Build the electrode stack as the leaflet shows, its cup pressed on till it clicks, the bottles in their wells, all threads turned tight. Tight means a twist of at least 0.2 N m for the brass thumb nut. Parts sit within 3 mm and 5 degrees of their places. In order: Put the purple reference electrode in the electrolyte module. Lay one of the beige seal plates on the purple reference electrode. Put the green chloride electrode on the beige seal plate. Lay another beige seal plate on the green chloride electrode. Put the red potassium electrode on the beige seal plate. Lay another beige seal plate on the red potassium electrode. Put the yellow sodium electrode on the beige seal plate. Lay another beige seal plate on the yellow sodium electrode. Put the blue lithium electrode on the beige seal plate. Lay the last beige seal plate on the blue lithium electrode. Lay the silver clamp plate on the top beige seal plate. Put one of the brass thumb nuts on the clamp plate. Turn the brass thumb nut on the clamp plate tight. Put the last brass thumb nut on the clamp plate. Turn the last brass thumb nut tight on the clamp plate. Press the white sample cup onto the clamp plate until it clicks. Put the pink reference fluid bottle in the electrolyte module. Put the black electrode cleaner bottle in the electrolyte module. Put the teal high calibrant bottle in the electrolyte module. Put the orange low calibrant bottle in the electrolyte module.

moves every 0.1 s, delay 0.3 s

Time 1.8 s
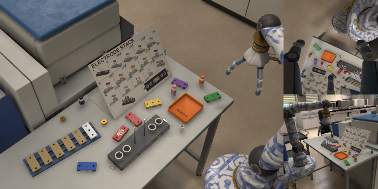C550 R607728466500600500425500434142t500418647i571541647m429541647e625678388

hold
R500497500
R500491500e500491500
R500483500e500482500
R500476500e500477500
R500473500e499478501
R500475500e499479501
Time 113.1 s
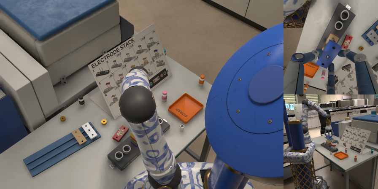C550 R499769445501600500429500571043t500467647i524515646m477515646e500661378

R498503498
R499503499
R500503500
R500502500i497496499m503495498
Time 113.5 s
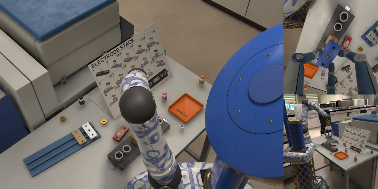C550 R498770444501600500429500571043t500467647i524516646m477516646e500661377

R500500500
hold
hold
hold
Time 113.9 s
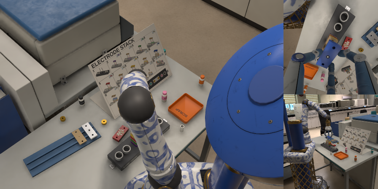C550 R498771444501600500429500571043t500467647i524515646m477515646e499661377

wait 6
R500500500
R500501500i498496499m502495499
R500502500
hold
hold
R500504500
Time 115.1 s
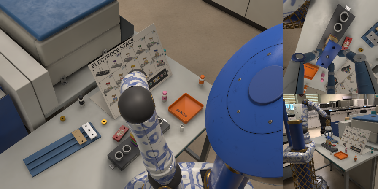C550 R498771444501600500429500571043t500467647i523515646m477515646e499661377

R500509500
R500516500499500499500
R500520500
R500519500i498497499m504496498
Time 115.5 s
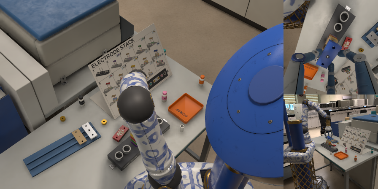C550 R498772444501600500429500571043t500467647i523515646m477515646e498661378

R501513500
R501506500t500504498i501499499m500498499
Rt500499499i505501500m494501500
Rt500496500i508503501m491503501
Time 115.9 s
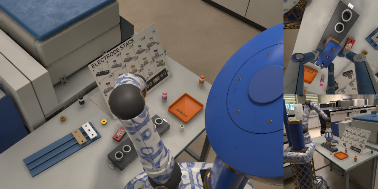C550 R498779444502600499429502571042t500467647i523515645m477515646e492664383

Ri508503501m491503501
Ri506502501
Ri503501501
Ri501500500
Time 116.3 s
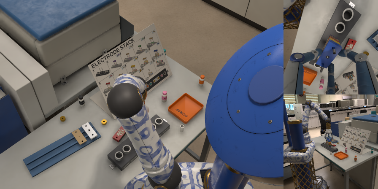C550 R498781444501600499429502571049t500465646i527516646m473516646e491665384

hold
hold
R499487500t500499500i501501500
R498473500500499500500
R489464500500495500500
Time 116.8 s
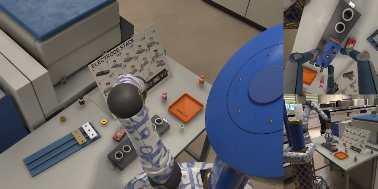C550 R498781444501600499429501571058t500463647i532518646m468519646e491665384

R478463500500490500500e520492482
R463471501500481500500
R452483501499474500500
R446496501499471500500
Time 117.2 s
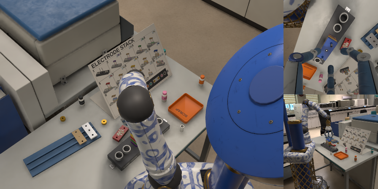C550 R495770444501600500426501567059t500462647i533519646m468519646e498661378

R445506501499470501500
R446515500500470501500
R448522499500470501500
R449526499500470502500e466518508
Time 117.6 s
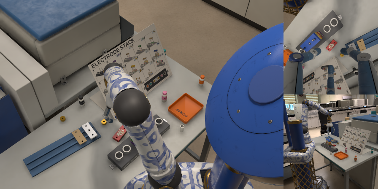C550 R475764444502600500407502536059t500462647i533519646m468519646e496662376

R451528500500470502500
R452530500500469501500
R453531500500469501500
R454532500500470502500
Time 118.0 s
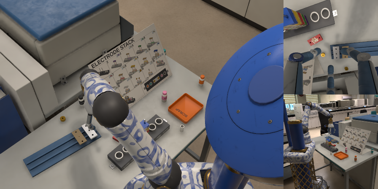C550 R454773444501600500400501494059t500462647i533519646m468519646e482668379

R458532500500473502500
R470529500500481502500
R482524500500490501500
R492514501
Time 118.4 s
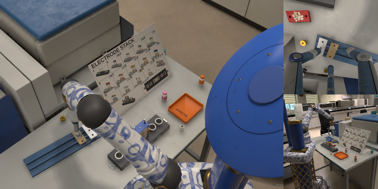C550 R434786444501600500412501452059t500462647i533519646m468519646e469678384

R497505500501499501500
R500500500
hold
R500502500
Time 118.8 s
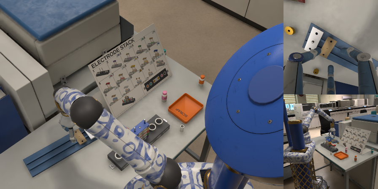C550 R427795444501600499419501441059t500462647i533519646m468519646e463685388

R501512501
R502522501e491511505
R501524501e490512505
R500520500e492510505
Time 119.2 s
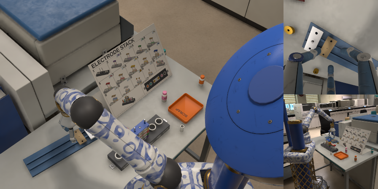C550 R427795444500600500419500441059t500462647i533519646m468519646e463684388

R500514500e495508504
R500510500
R500505500
hold
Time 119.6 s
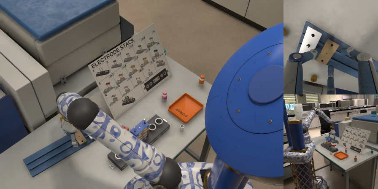C550 R428805444500600500419500441059t500462647i533519646m468519646e459689390

R500500500
R500500500t500503500i498499500m502499500
Rt500505500i496498500m504498500
Rt500505500
Rt500505500i496498500m504498500
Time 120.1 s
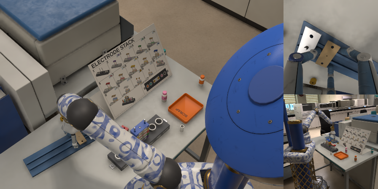C550 R428807444500600500419500441059t500462647i533519646m468519646e458690391

Rt500501500i496498500m504498500
Ri496497500m499500500
Ri496497500
Rt500502499i500499500m501499500
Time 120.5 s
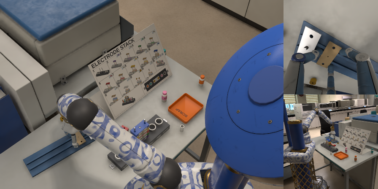C550 R428807444500600500419500441050t500467647i529517647m472517646e458690391

Rt500506498i496497498m506496498
Rt500507498m507496498
Rm505496499
Ri497496499m503497499
Rt500505499
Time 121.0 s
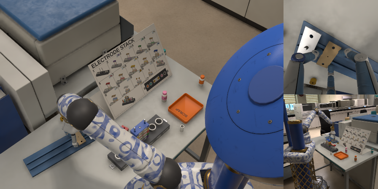C550 R428807444500600500419500441047t500467646i526516646m473516646e458690391

hold
hold
R500498500
R501494500
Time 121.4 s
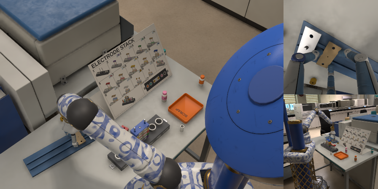C550 R428807444500600500419500441046t500468647i525516646m474516646e458690391

R503485500
R508477500500501500500i498495499m502496500
R520470500500511500500
R533466501500521500500
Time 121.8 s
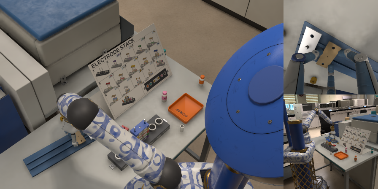C550 R428805444500600500419500441046t500468647i525516646m474516646e459690391

R541466501500526500500
R544467501499528499500e523477487
R545469502499528499500e523479487
R545470502499528499500e525480488
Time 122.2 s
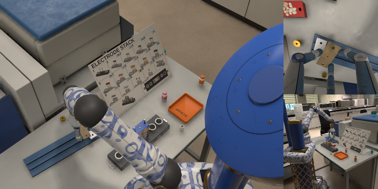C550 R438792444499600501409500458046t500467647i526515646m474516646e466681387

R546470502500528499500e527481489
R546470502500528499500e528482489
R546471502499528499500e529484490
R547474502499528499500e529487491
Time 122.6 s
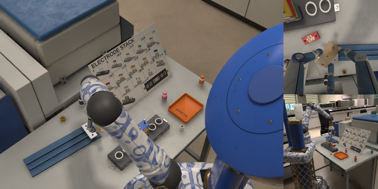C550 R456779445499600500400499497046t500467647i526515646m474516647e477671382

R550480501500528499500i498496499m501496498e527488493
R552487501500528499500e525490495
R552497500499528499500e518494499
R549507500499526499500i496497499m504498499e509498503
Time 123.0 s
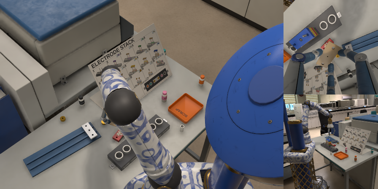C550 R476768446499600500407499536046t500467647i526515646m474516646e490664378

R536514499500517498500e498501506
R521516499500508498500
R509511500500503499500
Rm501497500
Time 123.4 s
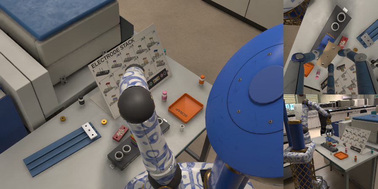C550 R497768446499600500426499568046t500467647i525516646m474516645e499661378

hold
hold
hold
R498500498
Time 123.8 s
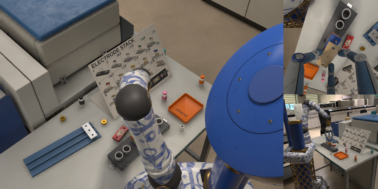C550 R500772446500600500429500571045t500467647i525516646m476516646e497662380

R497500497500500499500i498496499m502496499
R496500496500499499500
R496500496500499499500
R496500496
